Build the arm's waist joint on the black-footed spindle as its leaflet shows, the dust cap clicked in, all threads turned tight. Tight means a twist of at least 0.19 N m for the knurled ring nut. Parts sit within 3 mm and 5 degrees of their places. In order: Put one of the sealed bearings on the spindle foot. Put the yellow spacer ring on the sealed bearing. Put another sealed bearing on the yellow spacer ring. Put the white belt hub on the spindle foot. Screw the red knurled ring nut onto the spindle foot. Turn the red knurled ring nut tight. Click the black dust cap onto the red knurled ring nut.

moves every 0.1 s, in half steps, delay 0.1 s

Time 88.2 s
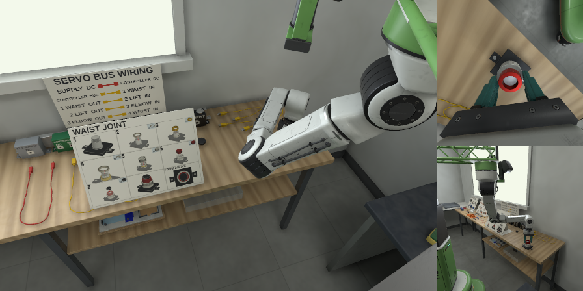C546 R577709452500600500462500407053e534647381

R501500499500502500460
R500500500500502500460
hold
hold
R500500500500500500460
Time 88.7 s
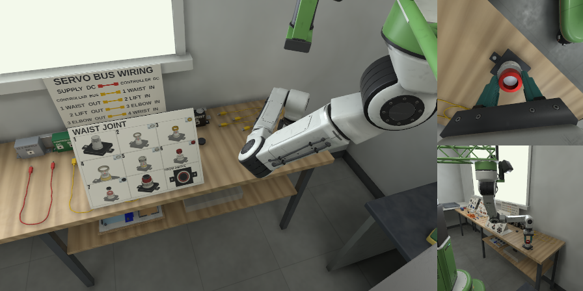C546 R577709452500600500462500408046e534647381

R500500500500500500490
R500500500500500500490
R500500500500500500490
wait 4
R500500500500530500500
R500500500500562500500
R500500500500586500500e462460533
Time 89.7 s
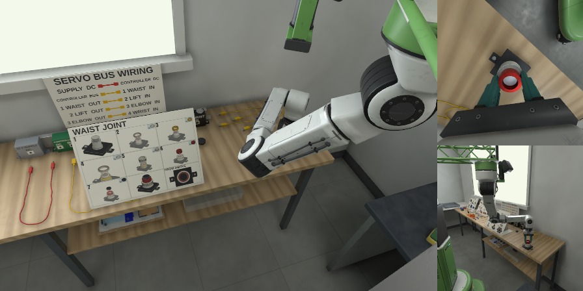C546 R577709452500600500454500411045e533646381

R500500500500600500500
R501500501500606500500
R501500501500606500500
R501500501501606499500e472450540
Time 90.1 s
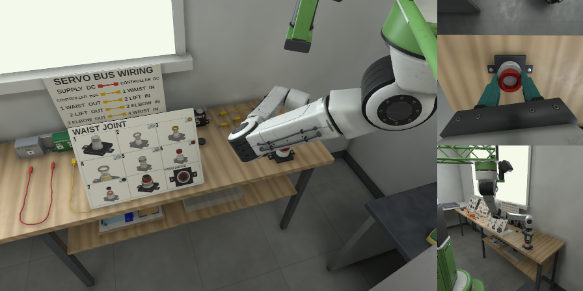C546 R577709452500600499408500461045e525637389

R501500501501608499500
R501500501501608499500
R501500501501606499500
R503500500500606500500
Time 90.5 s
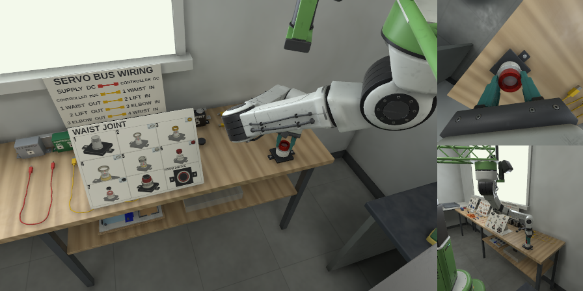C546 R577709452500600499408500539045e520627397

R503500500500606500500
R503500500500606497500e492454539
R503500500500606497500
R503500500500606500500
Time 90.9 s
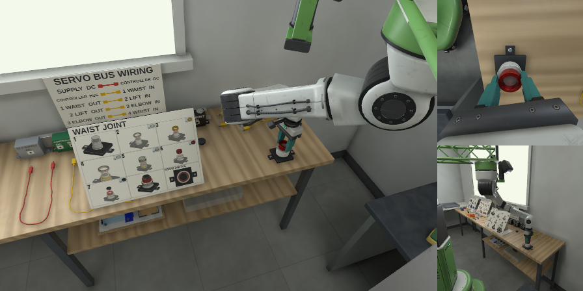C546 R577709452500600500462500592045e518618404

R503500500500608500500
R503500500500608500500
R503500500500606500500
R503500500500606500500
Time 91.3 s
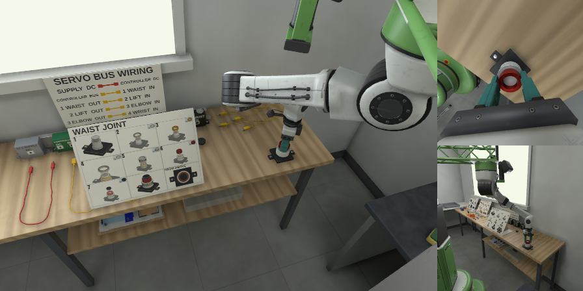C546 R577710452500600500539500592045e518609411

R503500500499606499500e510464531
R503500500499606499500
R503500500500604500500
R503500500501594499500
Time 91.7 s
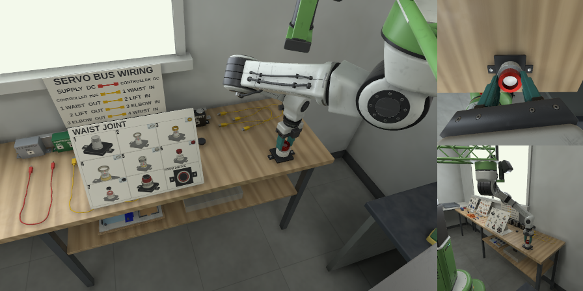C546 R577710452500600499593500537045e520602417

R501500499500576500510
R501500499500544500509
hold
hold
